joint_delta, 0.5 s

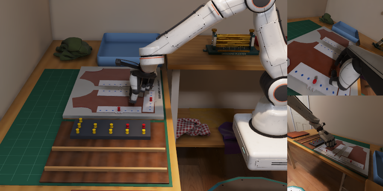R joints 0 14 113 -66 60 107, 611 -136 36, 20 0 -98, 3 -100 1, 9, tips 24 45 155, 25 88 157, 9 61 105, -14 57 94, -30 56 85. Torso joints 347. Base. Camera 562 1293 785, 0 -89 -46, -100 0 1

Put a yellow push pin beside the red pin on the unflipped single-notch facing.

R495547414528631335501t500500500i500500500m500500500l500500499 B500500500
